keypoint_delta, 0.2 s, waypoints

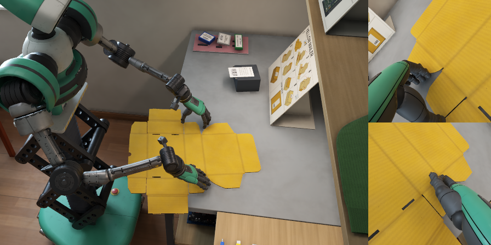R -20 1183 887, -26 96 1, 90 24 37, 29, tips 55 104 74, 27 143 97, 5 152 104, -18 145 98, -39 120 89. L 33 1179 1214, -12 99 8, -98 -13 16, 80, tips 15 1 124, 21 -94 126, 4 -94 125, -13 -95 122, -28 -96 107. Base. Camera 2000, -1 70 72, 100 1 0

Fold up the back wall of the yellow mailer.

R495503497493497502502501502t500500500i500500500m497501497r500500500l500503496 L520503495494499503502502498t500500500i500497500m500500500r500500500l500501500 B500500500
